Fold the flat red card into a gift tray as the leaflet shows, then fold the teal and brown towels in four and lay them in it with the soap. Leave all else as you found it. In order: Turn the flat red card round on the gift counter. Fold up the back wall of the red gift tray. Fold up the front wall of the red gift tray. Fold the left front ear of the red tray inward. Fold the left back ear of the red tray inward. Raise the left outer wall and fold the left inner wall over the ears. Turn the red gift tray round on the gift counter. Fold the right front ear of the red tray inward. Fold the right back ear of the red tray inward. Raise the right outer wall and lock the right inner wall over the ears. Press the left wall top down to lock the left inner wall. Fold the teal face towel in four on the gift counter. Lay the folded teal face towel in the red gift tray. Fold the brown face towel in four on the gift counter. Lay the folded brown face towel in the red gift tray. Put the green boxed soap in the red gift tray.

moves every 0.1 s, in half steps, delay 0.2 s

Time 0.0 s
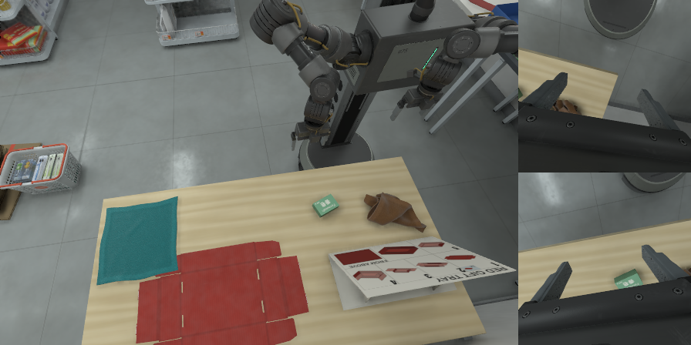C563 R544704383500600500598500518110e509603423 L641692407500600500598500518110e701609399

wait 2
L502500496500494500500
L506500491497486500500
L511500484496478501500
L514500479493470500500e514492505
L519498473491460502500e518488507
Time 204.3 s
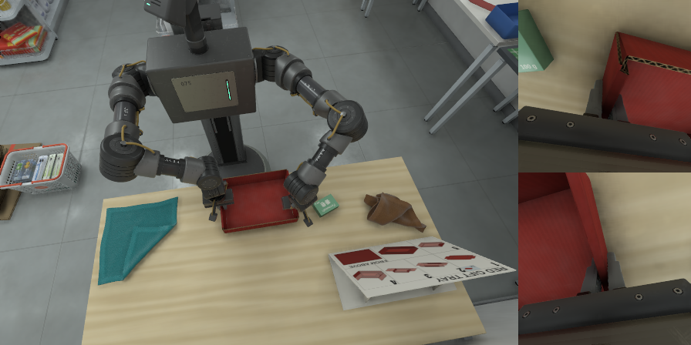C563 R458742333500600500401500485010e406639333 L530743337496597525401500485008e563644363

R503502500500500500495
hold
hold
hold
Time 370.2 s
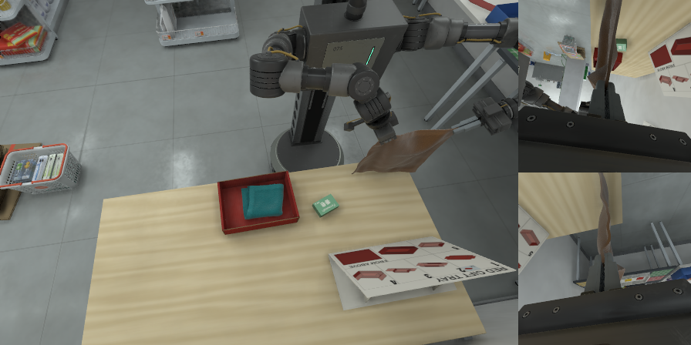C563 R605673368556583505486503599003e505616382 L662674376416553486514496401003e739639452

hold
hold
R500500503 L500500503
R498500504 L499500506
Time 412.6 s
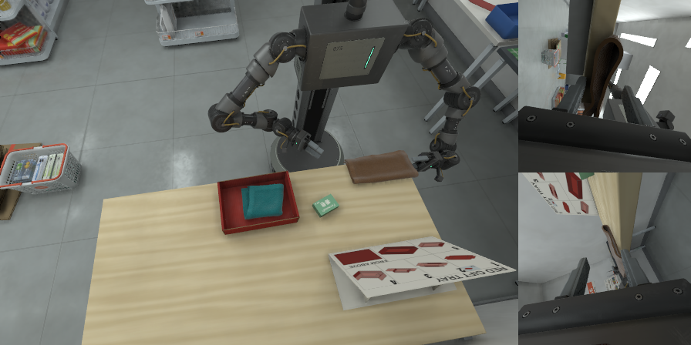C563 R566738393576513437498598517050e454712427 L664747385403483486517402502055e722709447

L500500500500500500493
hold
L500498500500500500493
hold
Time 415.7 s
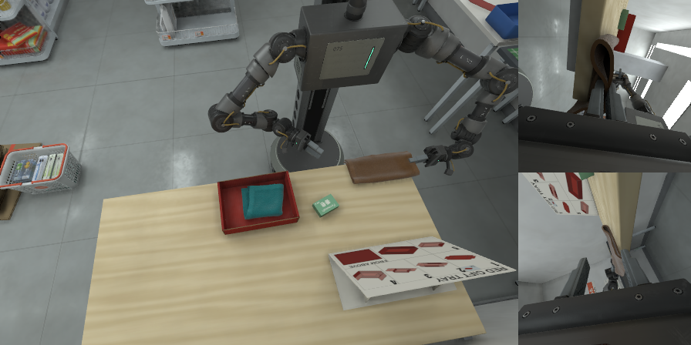C563 R566738393576513437498598517050e454712427 L663742385403521485480402497005e734669437

L486478498507502462500e503430500
L483476498507500462500e499436498
L480476497507500462500e497448500
L479474496507502462500e494452492
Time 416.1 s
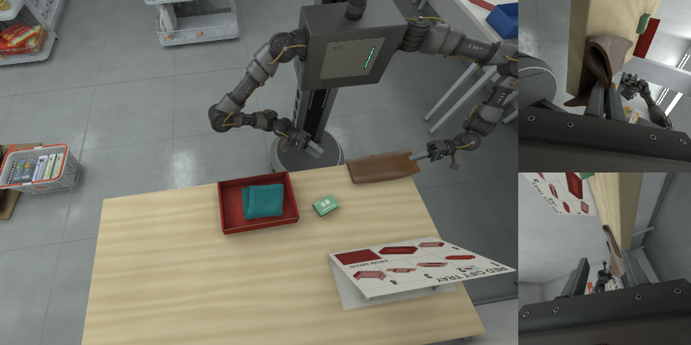C563 R566738393576513437498598517050e454712427 L661738385411544487457410494005e735657438

L478476497506502465500e485460481
L476474495507500467500e485458477
L476476498506500468500e478466471
L475474497506500468500e472464463
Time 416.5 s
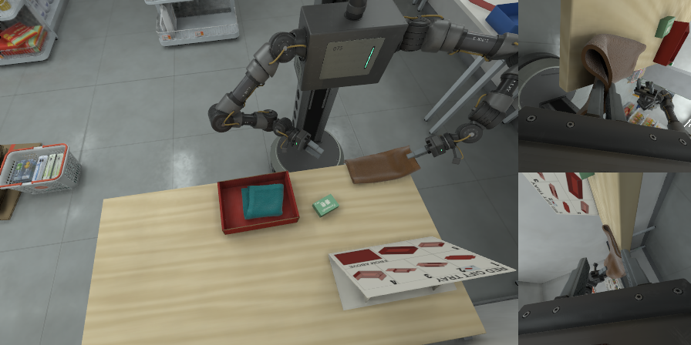C563 R566738393576513437498598517050e454712427 L656732384426566489435425491005e734646437

L475474497506500468500e468466459
L475474497504500469500e463468455
L474474495505500471500e457468450
L472474496505500471500e449464446
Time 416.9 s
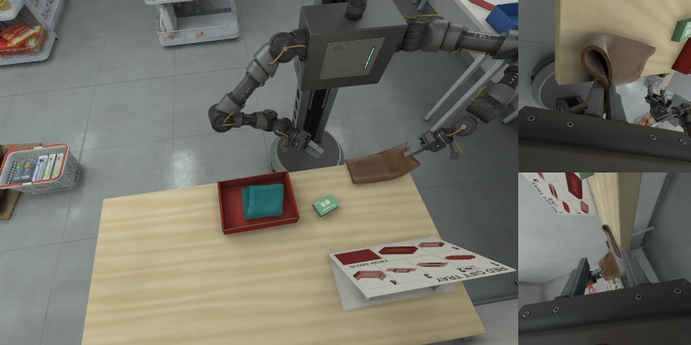C563 R566738393576513437498598517050e454712427 L651727383443582492419443488005e729639430

L472474496504500472500e442458446
L469474496504500472500
L469478496505500471500
L468478497505500471500
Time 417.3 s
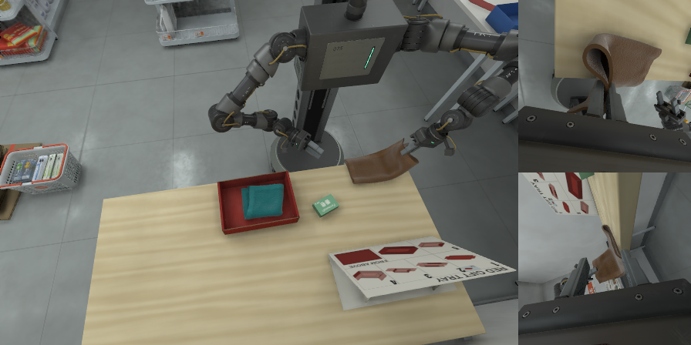C563 R566738393576513437498598517050e454712427 L645721382464593494408464486005e715629417

L468480497505500471500
L466482495505502471500
L464488495504502472500
L462494496504500472500
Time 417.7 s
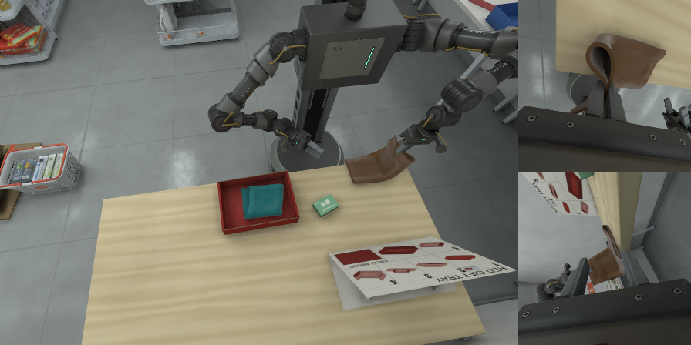C563 R566738393576513437498598517050e454712427 L639717382483598497403482486005e701620409

L464504495504500472500
L465512497505500474500
L465518497505500476500
L464522495503500478500
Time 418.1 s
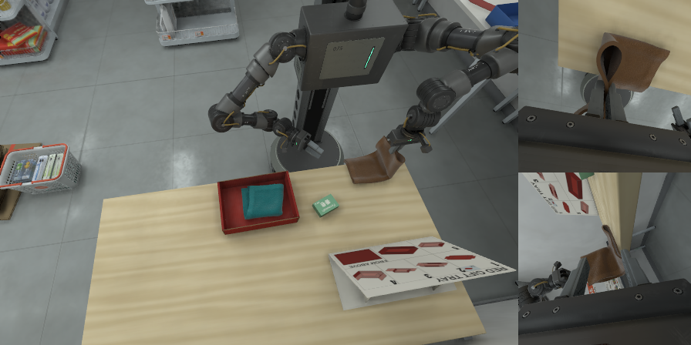C563 R566738393576513437498598517050e454712427 L631716381503600500401503486005e679615400

L466526495501500482500
L466528495502500486500e422518484
L466530495502500489500e429522486
L466534495502500489500e435528487
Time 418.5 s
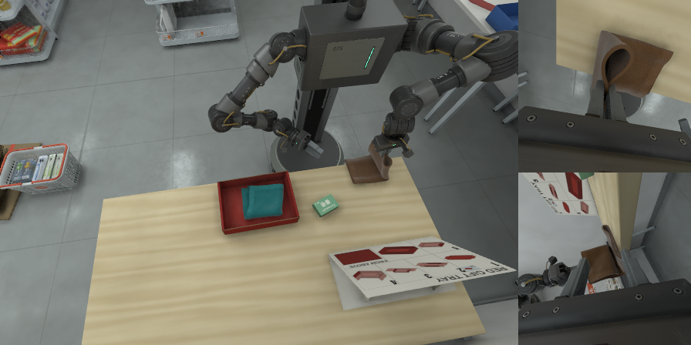C563 R566738393576513437498598517050e454712427 L623720380519598503403520486005e658617395

L469536496501500492500e439532489
L469536496501500492500
L469532496500500493500
L472532496501500494500
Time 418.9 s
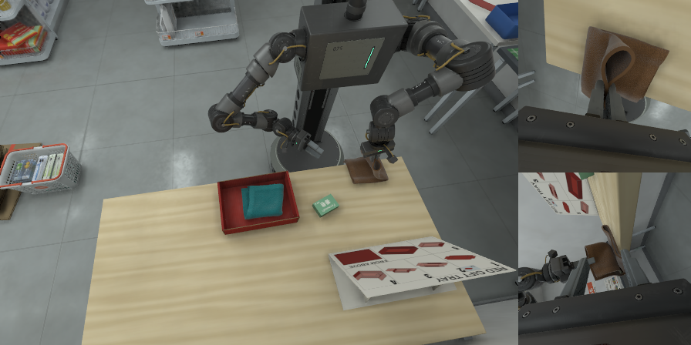C563 R566738393576513437498598517050e454712427 L615728379528596504405528486005e641624392

L475528497502500496500
L478528497500500497500
L482524499499500496500
L483522501
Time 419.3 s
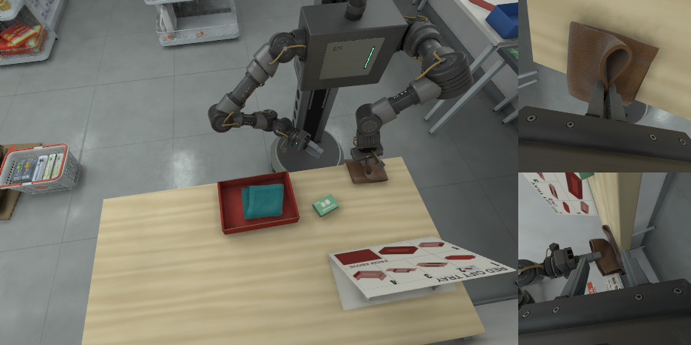C563 R566738393576513437498598517050e454712427 L609735378532595505406532486005e632631391

L484518499
L488514497e488522497
L490512497e492524496
L492510499502500499500e495522496
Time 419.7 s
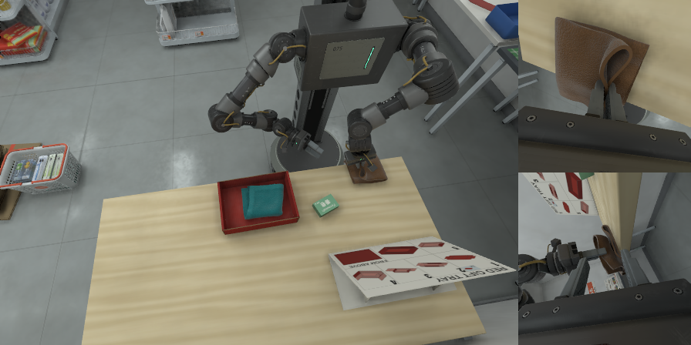C563 R566738393576513437498598517050e454712427 L606739378533594505407534486005e628634391

L496508501e496514498
L497504500e497506500
Le497504500
hold
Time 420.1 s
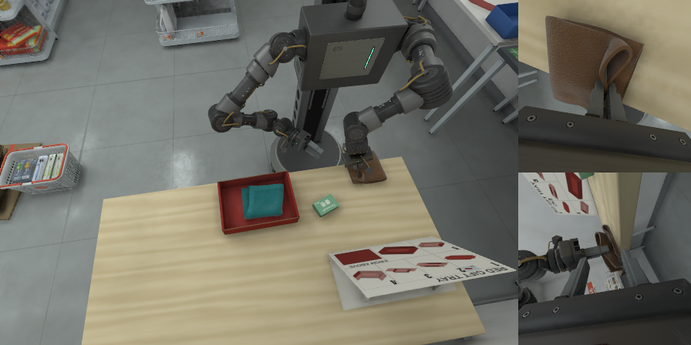C563 R566738393576513437498598517050e454712427 L604741378534594505407534486005e627638390

hold
hold
hold
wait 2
L500498500500500500540
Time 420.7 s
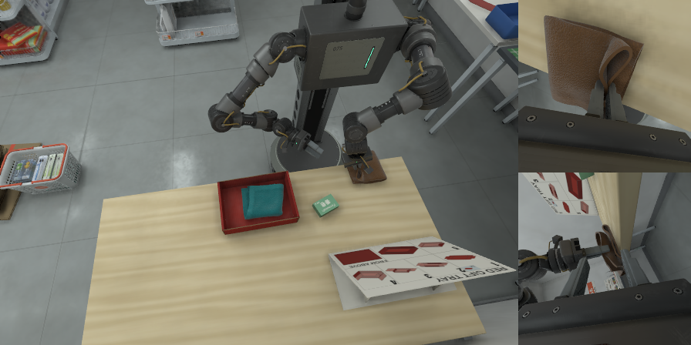C563 R566738393576513437498598517050e454712427 L604742378534594505407534486005e627639390

L500500500500500500540
L500500500500500500540
L500500500500500500533
hold
hold
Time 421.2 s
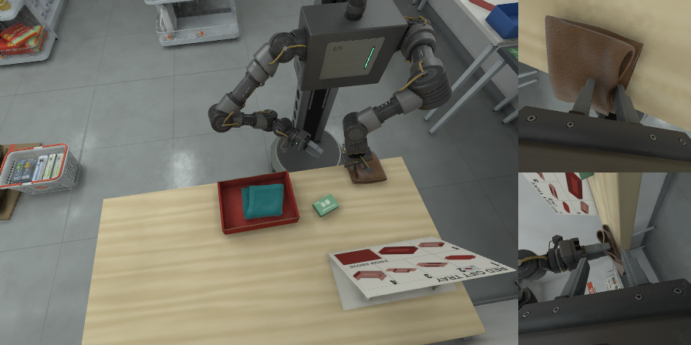C563 R566738393576513437498598517050e454712427 L604742378534594505407534486038e627639390

hold
L498500501498500501500
L497498500498500504500
L494498499499500508500
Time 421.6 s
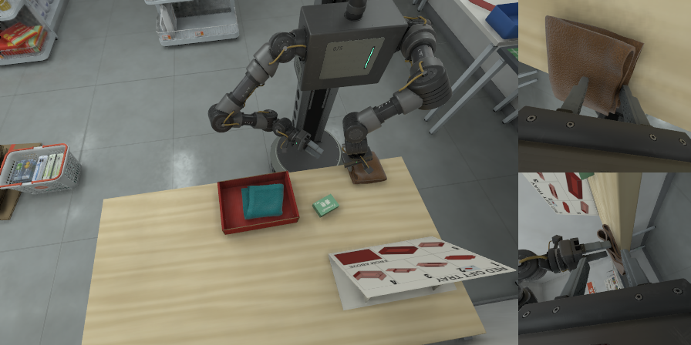C563 R566738393576513437498598517050e454712427 L604741378534594505407534486050e627639390

L492496499498500514500
L489494498497500520500
L486492498496500521500
L483492498496500521500
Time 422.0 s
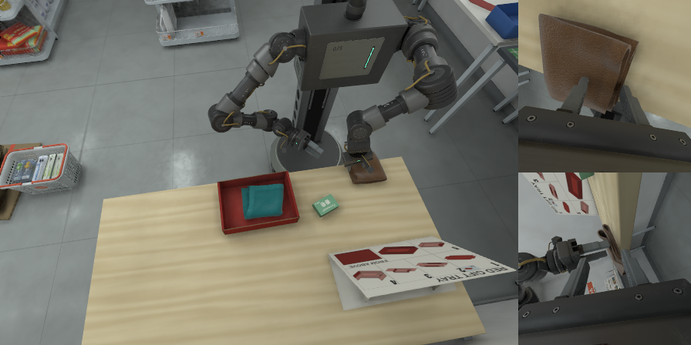C563 R566738393577513437498598517050e454712427 L603741377526596504405527486050e631638389

L480492497497500522500
L480494497497500522500
L480496497497500522500
L480498497497500520500
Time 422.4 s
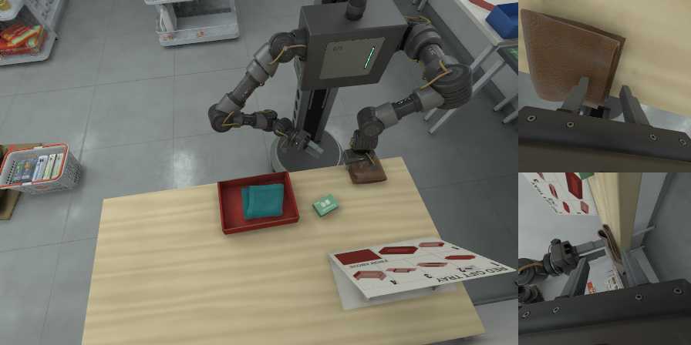C563 R566738393577513437498598517050e454712427 L599739377510599501402510486050e640636388

L480502497497500520500
L479504496496500518500
L483506498497500515500
L486508498498500511500
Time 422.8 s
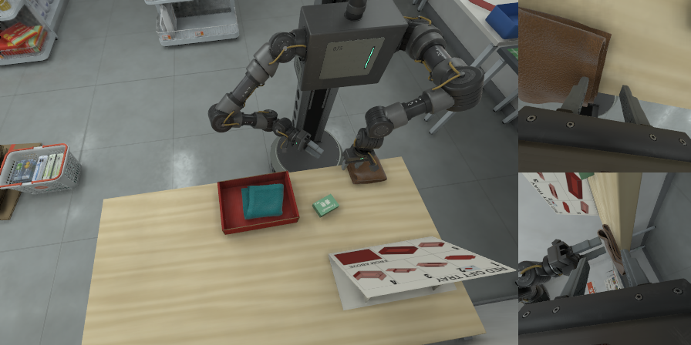C563 R566738393577513437498598517050e454712427 L594739376495600499401495486050e649638387

L490508500500500510500
L494506499
L497504500500500503500
hold
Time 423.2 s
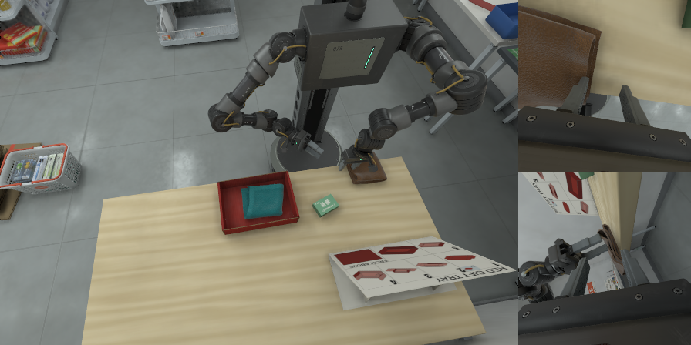C563 R566738393576513437498598517050e454712427 L592741376487599498402487486050e653641387

hold
L500494500
L502486499
L503476500
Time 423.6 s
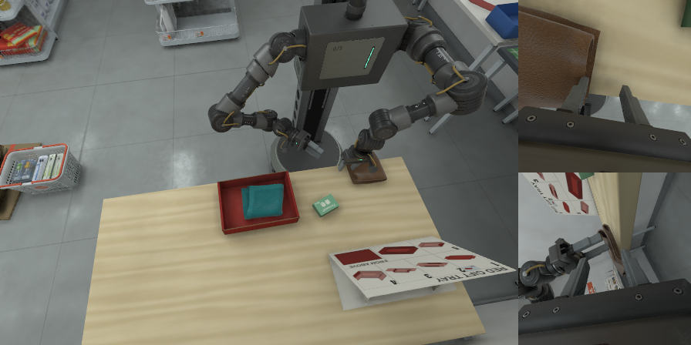C563 R566738393576513437498598517050e454712427 L591741376487599498402487486050e653642387

L507466502
L512460503500500503500
L521454501499500506500
L537450502499500508500e561462517
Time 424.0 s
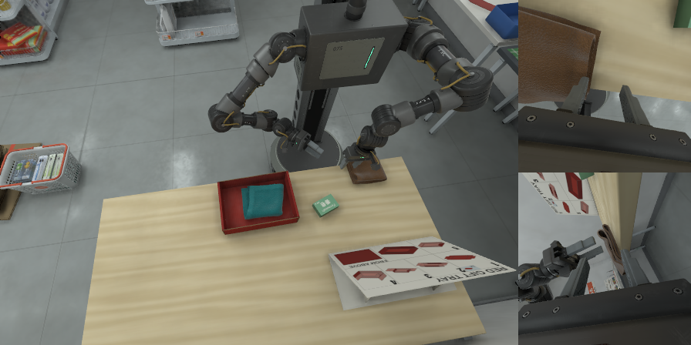C563 R566738393577513437498598517050e454712427 L592735376487599498402486486050e654638387

L554446504498500511500e584462524
L563448507498500514500e601470531
L568452506498500517500e609480538
L565456506498500517500
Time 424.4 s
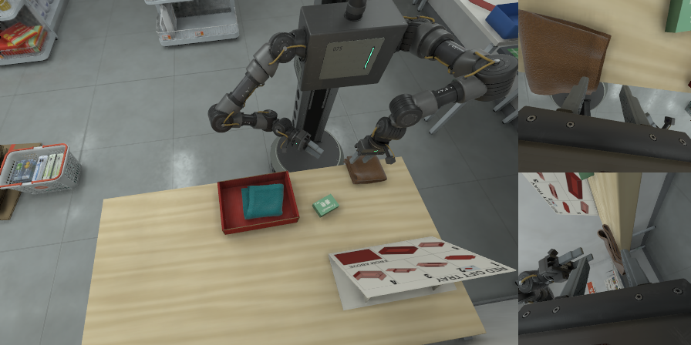C563 R566738393577513437498598517050e454712427 L601724377480598497403479486050e667631391

L565460506498500514500
L563464507500502513500
L563466507500502513500
L568466506498500514500
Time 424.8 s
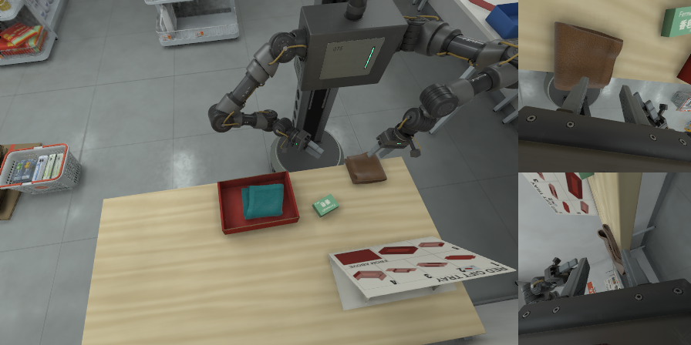C563 R566738393577513437498598517050e454712427 L615715378469595495406468486050e689627399

L567470509498500514500
L562476508498500511500e569502558
L553480507499500508500e554500552
L542484506499500508500e544504544
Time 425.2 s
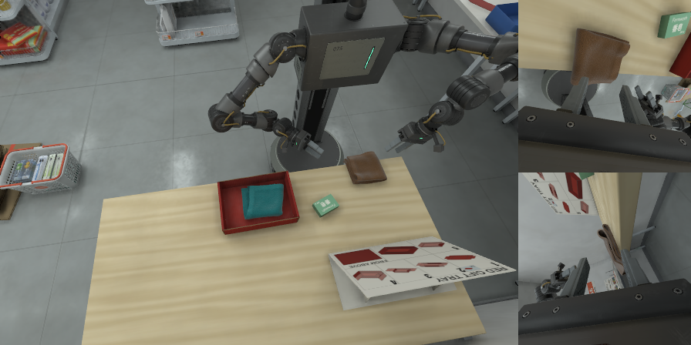C563 R566738393577513437498598517050e454712427 L631708379458591494410458487050e712628414

L534490505499500506500
L524494502500500503500
L516496501500500503500
hold
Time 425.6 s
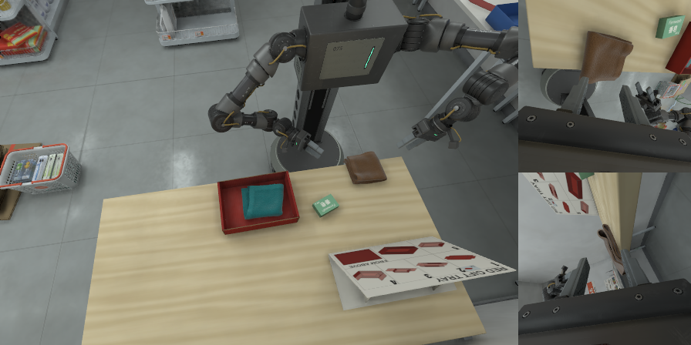C563 R566738393577513437498598517050e454712427 L638705380454589493412454488050e719629422

hold
hold
R501500502498500501540
R505502504497502500540
R509502506497504500540
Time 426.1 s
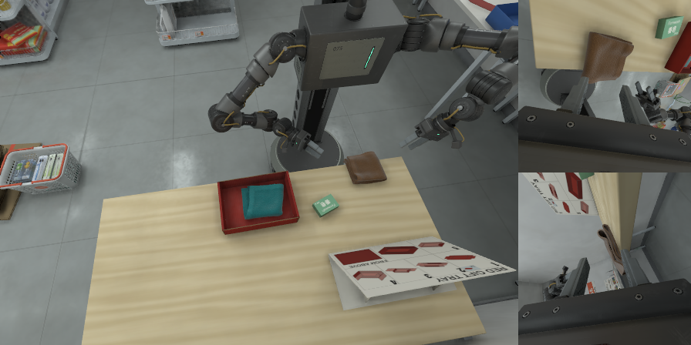C563 R566738393576513437498598517050e454712427 L639705380453588493413453488050e720630422

R513504507494504499536
R520506510493506500500
R525508513490510500500
R529510515489512498500
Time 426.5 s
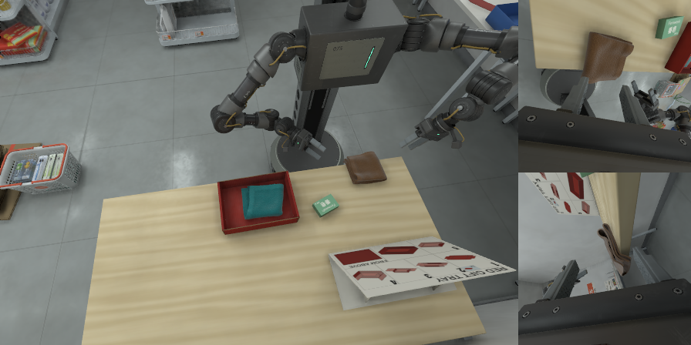C563 R568739394575511435498599515093e457716428 L639705380453588493413453488050e720630422

R535510516487512500500e558560524
R539508515487514500500e565560526
R542510516487514500500e568558533
R544510514488514497500
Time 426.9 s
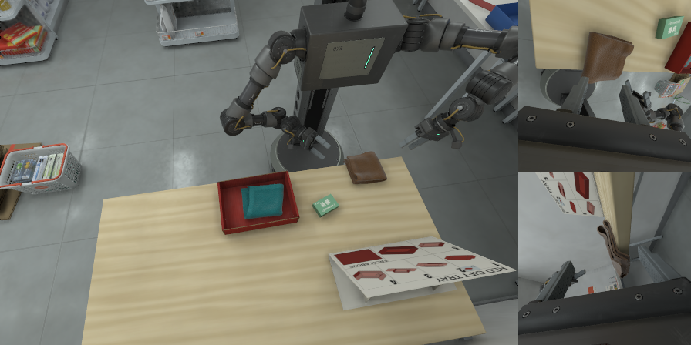C563 R574741396570505429499600507100e467727432 L639705380453588493413453488050e720630422

R543508513488514497500e565552546
R544508512489514498500e565548556
R544510509490514497500e564544561
R547508509490516497500e571540564
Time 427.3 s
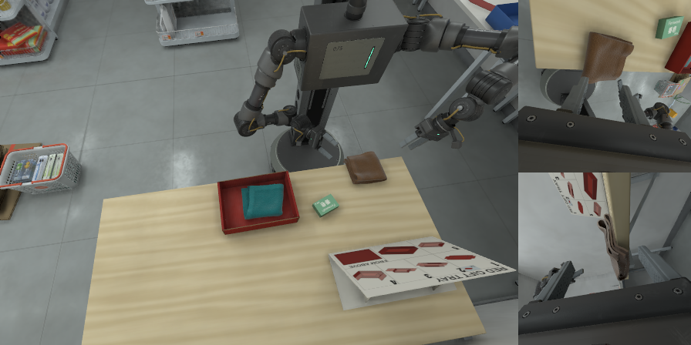C563 R583742399562497422501600497100e482739440 L639705380453588493413453488050e720630422

R546508508493516498500e575532556
R546508508493516498500e578526556
R545508506493516498500e575522556
R544506504496514498500e571516547
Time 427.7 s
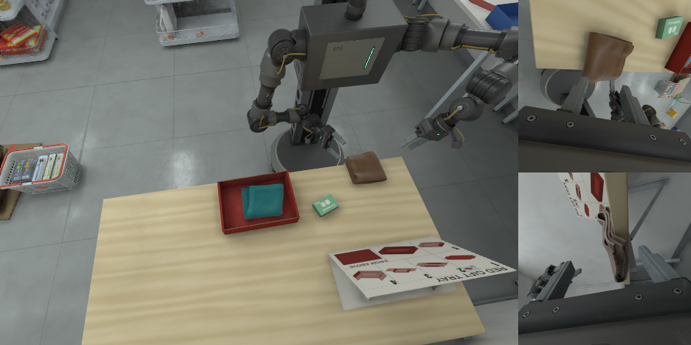C563 R593744401553491416502599490100e497748453 L639705380453588493413453488050e720630422

R542504503499510498500e562510538
R536504498499506498500e549506535
R532504493497504500500e541504524
R525502493497504500500e533502507
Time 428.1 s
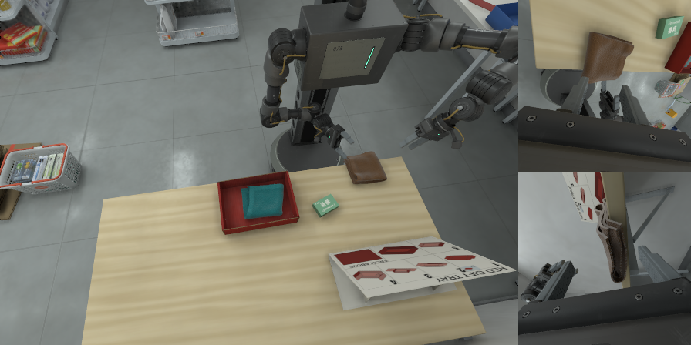C563 R604746402543487411502599486100e514751464 L639705380453588493413453488050e720630422

R520500493
R514500495
R508500497
hold
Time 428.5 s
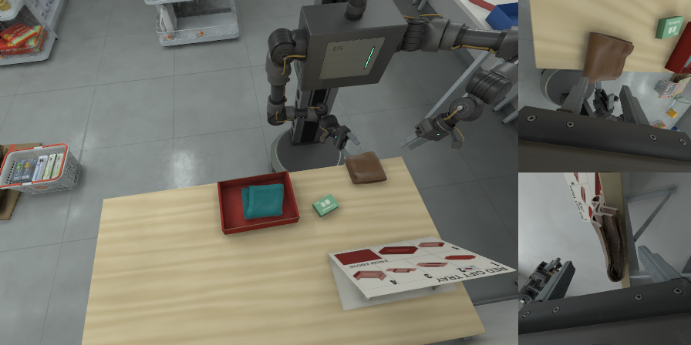C563 R609746400541485410502599484100e519752465 L639705380453588493413453488050e720630422

R500500500
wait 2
R502500499
R502500496
R504500492
